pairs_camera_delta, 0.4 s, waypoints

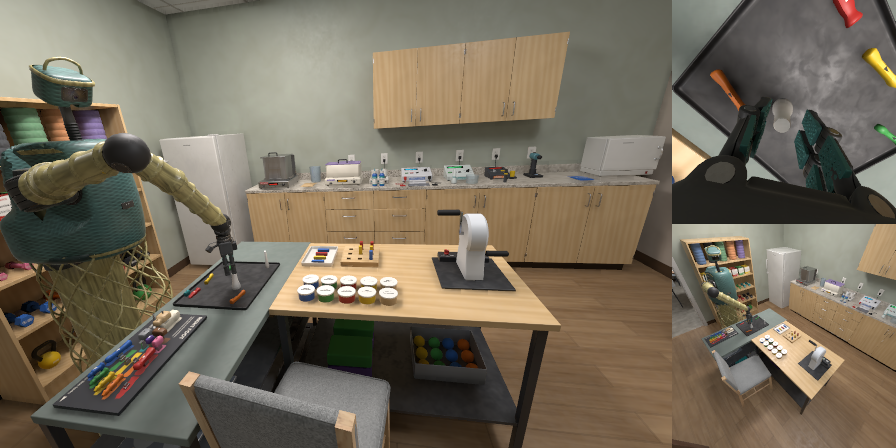R -502 212 1336, 6 94 33, -40 -28 87, 43. Base. Camera 712, -6 -94 -33

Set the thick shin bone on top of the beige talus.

position x=+11 y=+14 z=+10 | base forward=+0 left=+0 turn_left=+0.0
